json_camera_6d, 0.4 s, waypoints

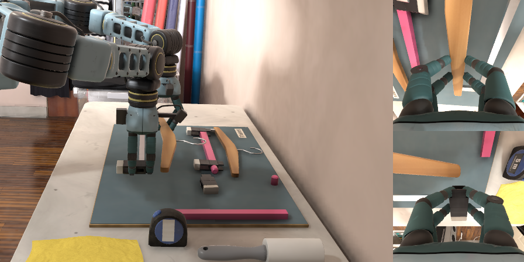R -118 73 1017, -6 95 31, 11 31 -94, 10, tips 19 -12 129, 19 14 130, -19 20 130, -19 -19 130. L -90 -19 1306, -5 96 29, -98 1 -21, 20, tips 19 17 130, 19 -20 131, -19 -18 131, -19 15 131. Base. Camera 491, 5 -95 -31
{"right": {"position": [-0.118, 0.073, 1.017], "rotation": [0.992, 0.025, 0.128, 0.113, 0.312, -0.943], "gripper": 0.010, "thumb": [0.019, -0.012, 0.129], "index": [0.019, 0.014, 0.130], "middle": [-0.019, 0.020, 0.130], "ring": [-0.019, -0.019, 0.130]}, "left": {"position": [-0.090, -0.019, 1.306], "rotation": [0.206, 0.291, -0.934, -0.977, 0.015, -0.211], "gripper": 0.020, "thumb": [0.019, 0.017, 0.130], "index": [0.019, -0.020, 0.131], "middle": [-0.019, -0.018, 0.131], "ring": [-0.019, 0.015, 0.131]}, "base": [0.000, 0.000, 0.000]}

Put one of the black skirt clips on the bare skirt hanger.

{"right": {"position": [-0.118, 0.078, 1.021], "rotation": [0.991, 0.028, 0.129, 0.114, 0.313, -0.943], "gripper": 0.000, "thumb": [0.019, 0.011, 0.116], "index": [0.019, -0.023, 0.104], "middle": [-0.019, -0.019, 0.107], "ring": [-0.019, 0.019, 0.107]}, "left": {"position": [-0.090, -0.019, 1.305], "rotation": [0.206, 0.284, -0.936, -0.977, 0.014, -0.211], "gripper": 0.007, "thumb": [0.019, -0.011, 0.116], "index": [0.019, 0.022, 0.105], "middle": [-0.019, 0.022, 0.104], "ring": [-0.019, -0.023, 0.104]}, "base": [0.000, 0.000, 0.000]}
